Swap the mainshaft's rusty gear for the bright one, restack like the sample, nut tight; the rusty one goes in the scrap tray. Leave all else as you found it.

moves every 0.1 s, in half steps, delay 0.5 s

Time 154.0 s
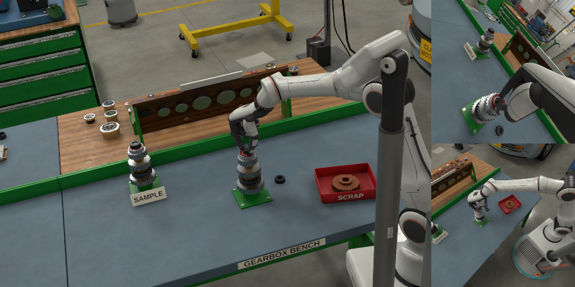C532 R495762653499600501430499571007t521545676i522585677m509562606r486557594l470555584e588672557

R509442502499500502500t500498501i499505501
R524430513497502505500t500493500i499508500
R548458527495504505500t501489500i500512500
R564492542494506508500t501486500i500514500m500500499
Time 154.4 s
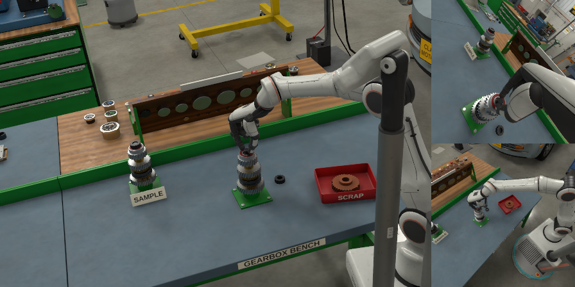C532 R495762653500600500430499571007t521546675i522585677m509562605r486557594l470555584e588672557

R571514546492508510500t500491500
R571532545492508510500
R566546542490508511500
R558566535490508511500
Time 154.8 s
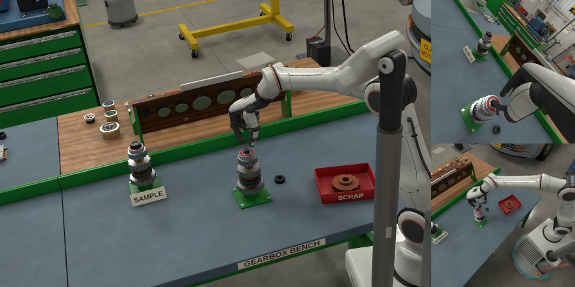C532 R497753654499600499430500571013t521542676i521591678m509562606r486557594l470555584e590671556

R549580531491508513500
R541594523489510513500
R533602519489510513500
R523604511491508513500
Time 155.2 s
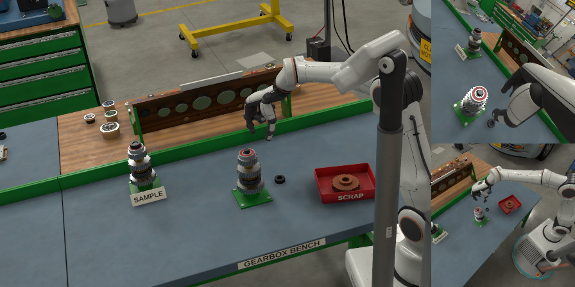C532 R511755664492599494434499575033t521529676i522604678m509562605r486557594l470555584e594671559

R516606506493508512500
R511592503494508510500
R506568499
R501534498500502502500
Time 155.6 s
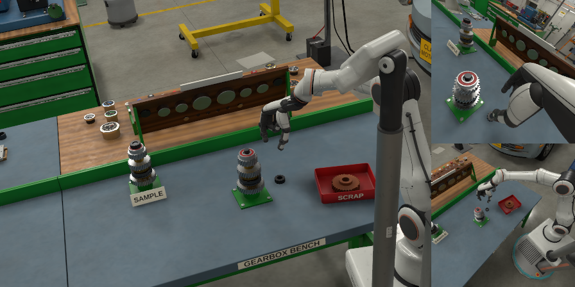C532 R521772670482597486438500579034t521529676i522605678m509562605r486557594l470555584e595674567

R501514498
hold
hold
R501500498
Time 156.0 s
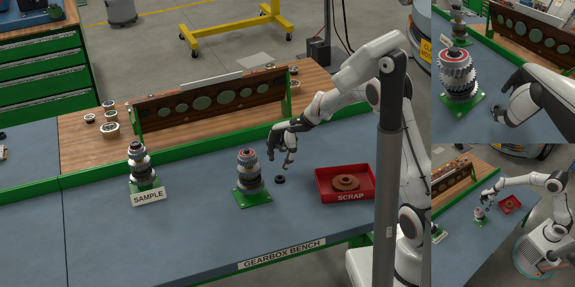C532 R524794672473594480443501582034t521529676i522605678m509562605r486557594l470555584e594680578

R501512498
R501524498
R501534498
R501538498
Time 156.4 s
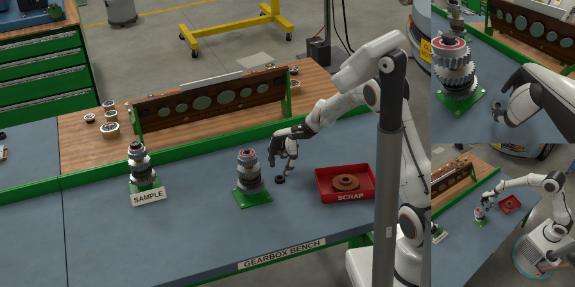C532 R524799672472594481444500583034t521529676i522605678m509562605r486557594l470555584e593681580

R501532498
R501520498
R504508499
hold
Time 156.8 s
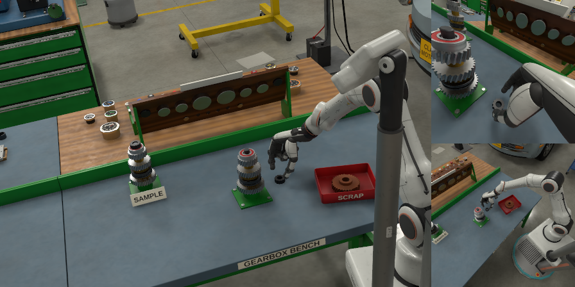C532 R524803672472594481444500583034t521529676i522605678m509562605r486557594l470555584e593682581

R502498500
Rt500503500i500497500
Rt500509500i500492500
Rt500512500i500488500
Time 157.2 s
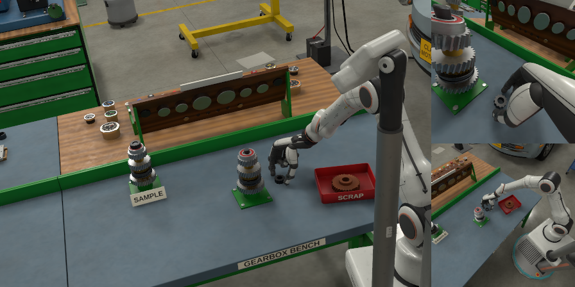C532 R524809672472594481443500582034t521529676i522605678m509562605r486557594l470555584e591685584

Rt500506500i500492500
Rt500504499i500495499m500500499r500500499l500500499
Rt501510497i501490497m500500496r500500496l500500497
Rt502518495i503482494m500499495l501500496
Rt502519495i503482494m500500495r500500496l501501496
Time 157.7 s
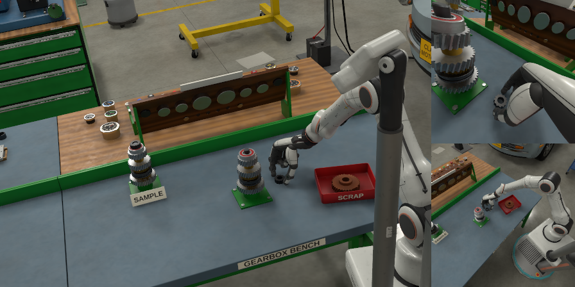C532 R524809672472594481444500583025t521534676i522600678m509562605r486557594l470555584e591685584

R501494498t502520495i503480495m500500495r500500496l501501496
R501480498i502481495m500500496r500500496
R501460498500498500500m500500496r500501496l500501497
R501430498500492500500m500500496r499501496l500501497
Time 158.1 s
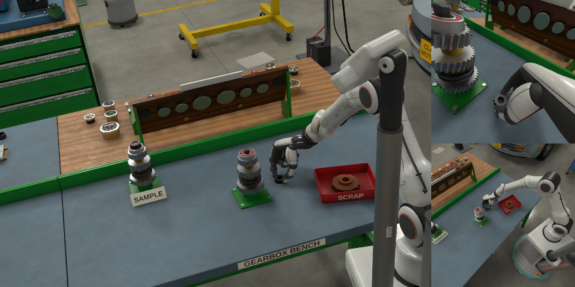C532 R524809672472594481444500583018t521539676i522594678m509562603r486557591l470555582e591685584

R500404498500486500500m500500496r499501496l500501497
R495390497500480500500m500500496r499501496l500501497
R490388492498478500500
R483388488498476500500m500501497r500502498l500501498
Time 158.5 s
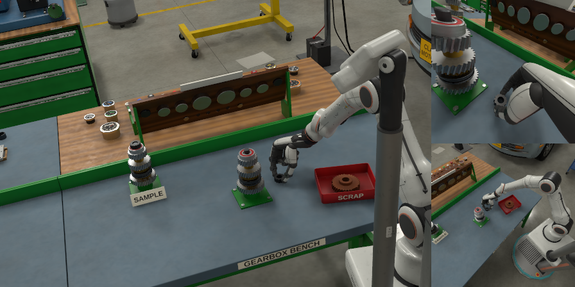C532 R524807672472594481444500583017t521539676i522593678m509562597r487557586l470557578e592684584

R477390483498474500500
R468398477498474500500
R460410473498476500500m500501499r499502499
R451428467498478500500
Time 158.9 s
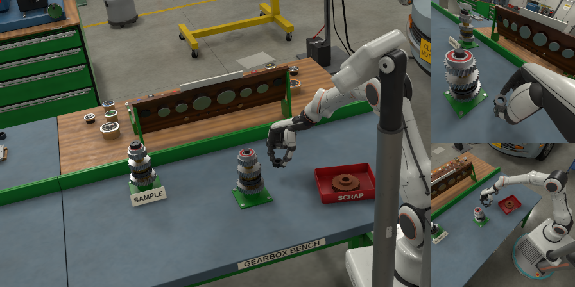C532 R523787672474594478435500576017t521539676i522593678m509562591r486558581l469558574e594680578

R443446460498482500500
R435466454498484500500
R430478451500484500500
R441490459500488502500
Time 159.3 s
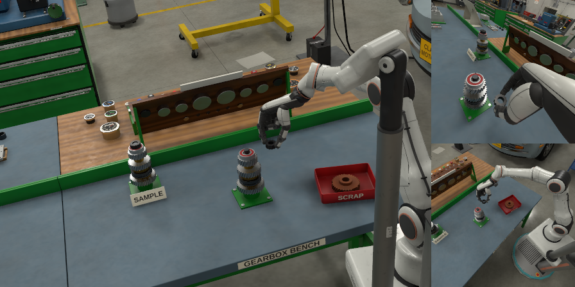C532 R517765668479594474422500563018t522539676i522593677m509563589r486559580l469559573e594677574

R457494469499492502500
R479498482499496502500
hold
hold
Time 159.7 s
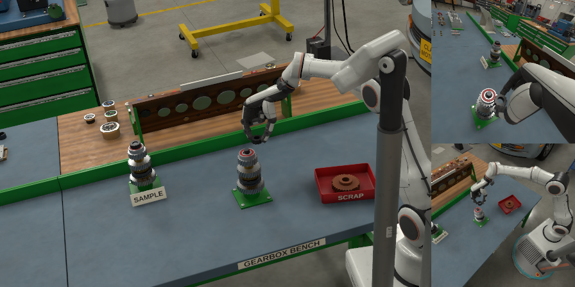C532 R504755659483594471414501552018t522539676i522593677m509564589r485561579l469559572e591678573

R503496497
R503498497
R503504497
R505512497
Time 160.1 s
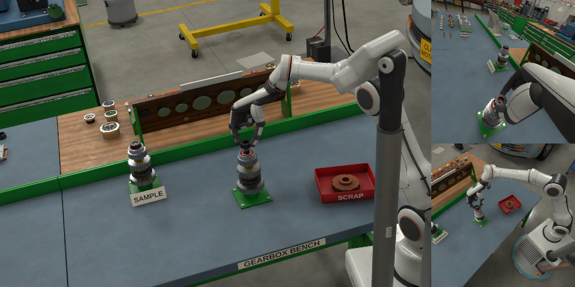C532 R496755654485594470412500547018t522539676i522593677m509564589r485561579l469559572e587678573

R505516497
R503514497
R502514500
R502512500
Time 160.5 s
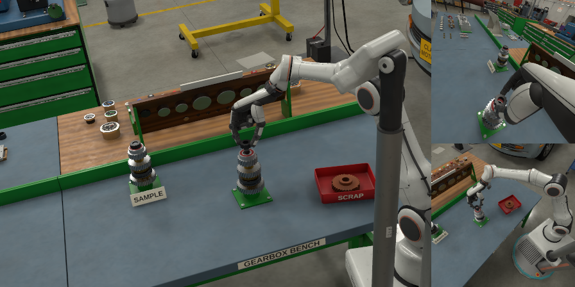C532 R496755654484594470412500547018t522539676i522593677m509564589r485561579l469559572e587678572

R503508497
hold
hold
R503500497500516500500
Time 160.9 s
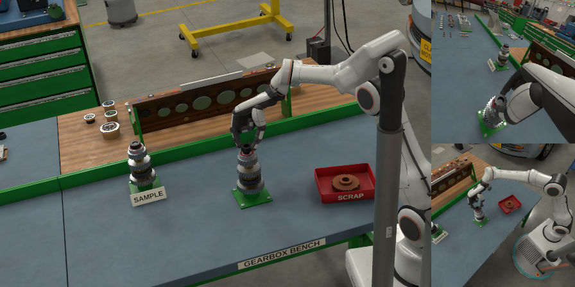C532 R496759654484594470412500547018t521539676i522593677m509564589r485561579l469559572e587678573

R503500497500532500500
R505500495500538500500
R505500495502538500500
R503498495502538500500
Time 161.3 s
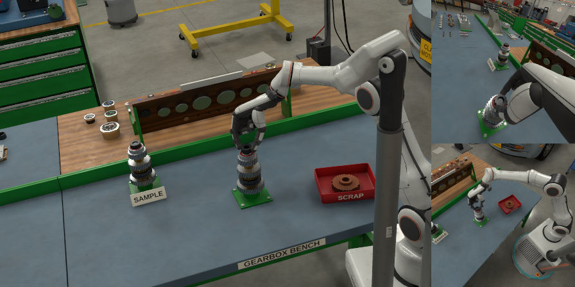C532 R496760654484594470412500547018t522540676i522593678m509564589r485561579l469559572e587679573

R505498495502540500500
R503498495502540500500
R503500495502538500500
R503500495502536500500
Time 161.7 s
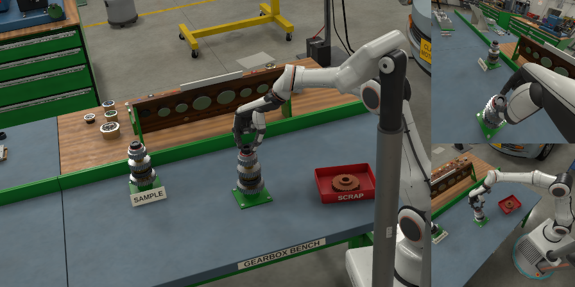C532 R496760654477594473424500566018t521539676i522593678m509564589r485561579l469559572e589675567

R503498495500538500500
R503498495500536498500
R503498495501536498500
R503498495502536500500
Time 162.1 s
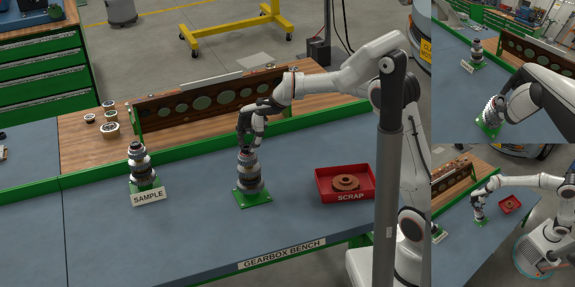C532 R496760654471594481447500585018t521539676i522593678m509564589r485561579l469559572e592671559

R502498493502534500500
R501498496501526498500
R501498498501514498500
hold
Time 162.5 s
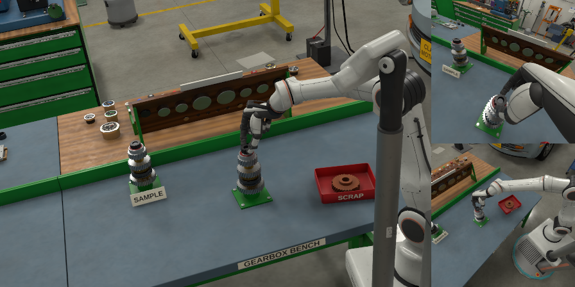C532 R497760653467594489471501596018t521539676i522593678m509564589r485561579l469559572e593669553

R502498500500500500500
hold
hold
hold
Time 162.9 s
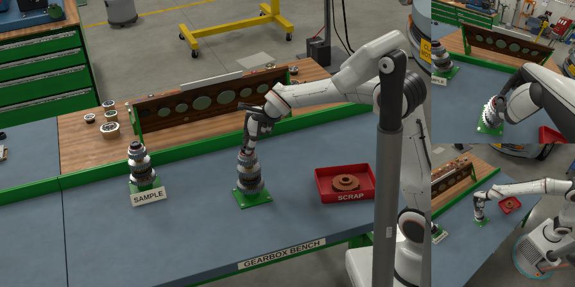C532 R497760653466594498493500600018t521540676i522593678m509564589r485561579l469559572e593668550

Rt503518496i502484496m500500501
Rt502503501i501501501m499496516
Rt501477504i504524504m498506552r500499502l501499502
Rt498454501i508544502m496553582r500498505l502497504
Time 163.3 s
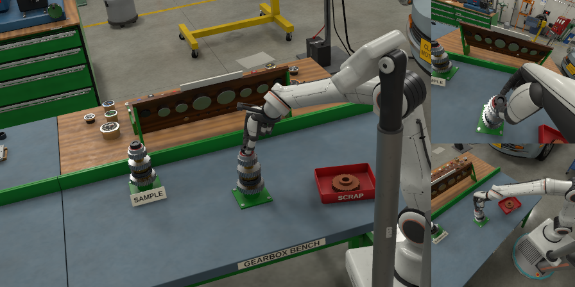C532 R497760653466594498493500600018t521540676i522593678m509564589r485561579l469559572e593668550

Rt500451498i510546498m497577569r501496509l501497508
Rt500468496i508525497m502570533r500498510l501498509
Rt501486497i504513497m503538506
Rm503519499r500501505l500500504
Rr500500503
Rt500499500
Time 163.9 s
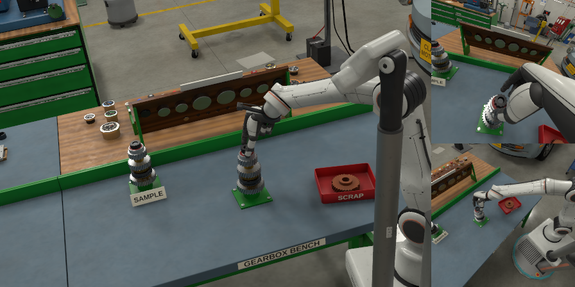C532 R497760653466594498493500600056t521518680i526618682m507571646r486559582l469558574e593668550

R499498502501494496500t500506501i500495500m500491500
R494500508501482487500t500512501i500489500m500488500
R490502511502474483500t500514501m500488500
R488500511502470481500i501495498m500489500
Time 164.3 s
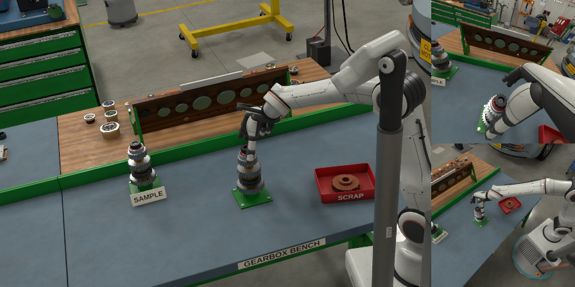C532 R496760653466594498493500600136t521485675i533647678m509643678r486557592l470556584e593668550

R490498509502470481500i500494499m500488500
R490500509502470481500t500501498i500489500m500488500
R492502508502470481500t500502498i500489500m500495500
R490500509504470481500t500508500i500495500m500496500
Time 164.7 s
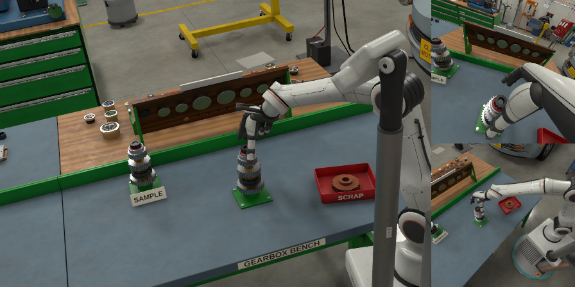C532 R496760654470595496487500599129t521489676i533639680m509640678r486557594l469556584e591669552

R490500509504472483500t500502500
R488500509502472483500t500509500i500496500m500494499r500500497l501500498
R484500510501478487500t500503500i500499500m500499500r500501500l501500500
R478500512501490494500t500504500m500501500r500500501
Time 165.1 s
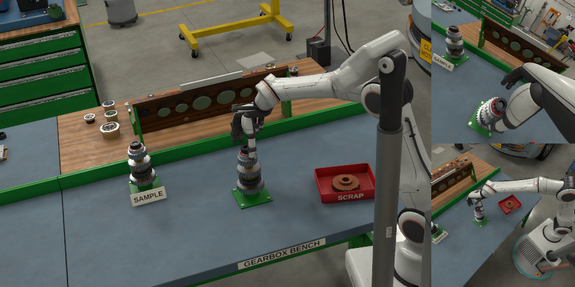C532 R494761656486599492465503594106t521500677i533629678m509626678r486557594l469556584e587672557

R478498510t500503500
R481498505t501508500
R483496504t501512500
R483496508t501515501
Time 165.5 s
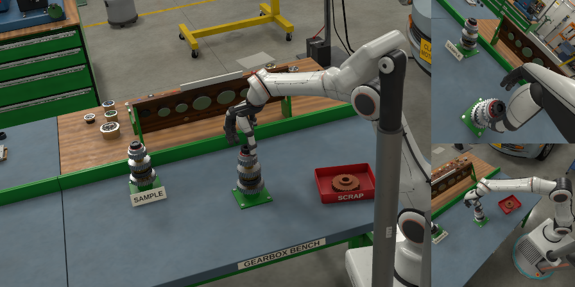C532 R492762658502600492447507584095t521506677i533623678m509621678r486557593l469556584e582675563

R487496514t499517500
R492496516t497517500
R496498519t494516500
R501498522t491511500
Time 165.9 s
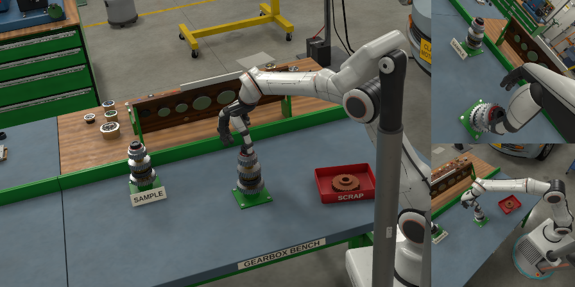C532 R488762660506600492443510581100t521500676i534622678m509622678r486557594l470556584e577679566

R505498521t490506500
R509498520t488504500
R515500519t487499500
R518500516t488493500
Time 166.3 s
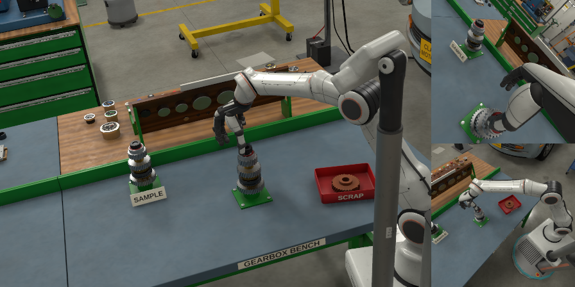C532 R484762661505600492444509582091t528510676i534622678m509622678r486557594l470556584e575681568

R521500511t491489499
R522500507t493486499
R523500501t496483499
R522500497t499482500
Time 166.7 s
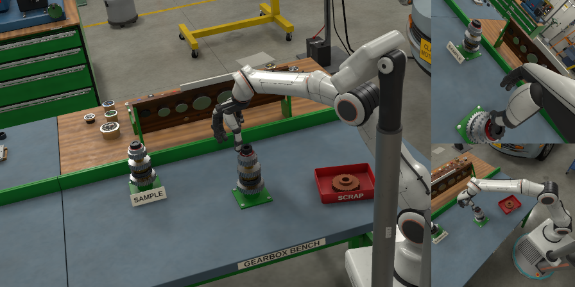C532 R483762665505600492444509582078t526523677i533622678m509622678r486557594l470556584e573683571

R521500493t502481500
R519498487t504482500
R517498484t507484500
R514498480t509488500
